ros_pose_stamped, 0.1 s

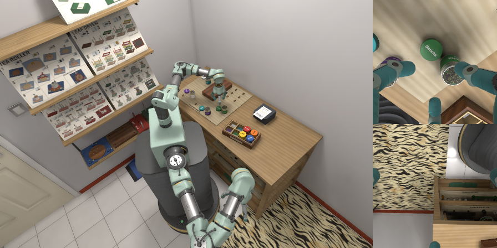R 298 -398 260, 0 0 -100, 0 100 0, 142, tips 0 -82 147, 71 41 147, -71 41 147. L 413 431 125, 0 0 -100, 95 32 0, 58, tips 0 37 146, 32 -18 147, -32 -19 146. Base. Camera 134 -742 1306, -1 65 -76, 98 -16 -14
right_pose: {position: {x: 0.2978, y: -0.3985, z: 0.2597}, orientation: {x: 0.000, y: -1.000, z: -0.001, w: 0.001}}
right_gripper: {position: 0.1421}
right_thumb: {thumb_x: 0.0000, thumb_y: -0.0818, thumb_z: 0.1467}
right_index: {index_x: 0.0707, index_y: 0.0408, index_z: 0.1467}
right_middle: {middle_x: -0.0707, middle_y: 0.0408, middle_z: 0.1467}
left_pose: {position: {x: 0.4129, y: 0.4311, z: 0.1254}, orientation: {x: 0.582, y: 0.813, z: -0.001, w: 0.002}}
left_gripper: {position: 0.0578}
left_thumb: {thumb_x: 0.0000, thumb_y: 0.0366, thumb_z: 0.1464}
left_index: {index_x: 0.0320, index_y: -0.0181, index_z: 0.1469}
left_middle: {middle_x: -0.0324, middle_y: -0.0187, middle_z: 0.1465}
base: {forward: 0.0000, left: 0.0000, turn_left: 0.000}

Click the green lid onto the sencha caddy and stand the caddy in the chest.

right_pose: {position: {x: 0.2983, y: -0.3985, z: 0.2595}, orientation: {x: 0.000, y: -1.000, z: -0.001, w: 0.001}}
left_pose: {position: {x: 0.4079, y: 0.4434, z: 0.1001}, orientation: {x: 0.582, y: 0.813, z: 0.001, w: 0.000}}
left_gripper: {position: 0.0577}
left_thumb: {thumb_x: 0.0000, thumb_y: 0.0358, thumb_z: 0.1463}
left_index: {index_x: 0.0320, index_y: -0.0180, index_z: 0.1469}
base: {forward: 0.0001, left: 0.0000, turn_left: 0.000}
